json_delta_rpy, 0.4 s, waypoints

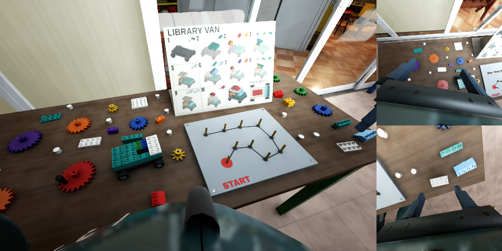R 430 -488 102, 0 0 -100, 21 -98 0, 74. L 369 402 340, 56 1 -83, 0 -100 -1, 110. Base. Head 4 46. Camera 110 5 398, 70 4 -72, 6 -100 0

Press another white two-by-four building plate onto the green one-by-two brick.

{"right": {"position": {"x": -1.5, "y": -2.2, "z": -43.9}, "rotation": {"roll": 0.0, "pitch": 0.0, "yaw": -0.4}}, "left": {"position": {"x": 0.0, "y": -0.2, "z": 0.1}}, "head": {"pan": -0.1, "tilt": 0.0}}
